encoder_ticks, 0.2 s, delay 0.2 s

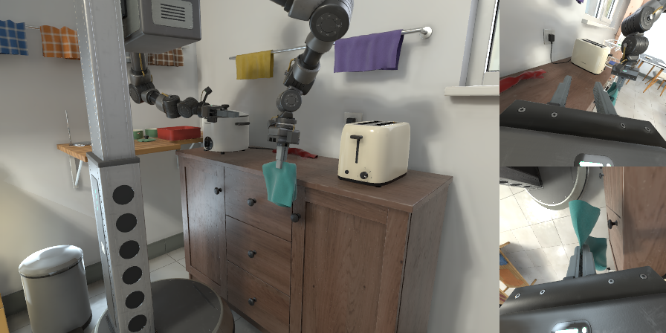R joints 65 40 -118 101 -56 -19 52, 336 -304 861, -17 -2 -98, 98 13 -17, 3. L joints 11 37 -78 113 23 -6 21, 369 19 1012, 60 -79 -14, -79 -61 0, 43. Torso joints 944. Base. Camera -315 -1018 1080, 58 79 -23, 80 -59 -1
2786,2498,709,3202,1409,1830,2639,3,2177,2464,1155,3337,2314,1980,2287,43,944,0,0,2048

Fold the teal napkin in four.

2827,2520,702,3279,1391,1808,2678,4,2176,2464,1155,3337,2315,1980,2285,43,944,0,0,2048
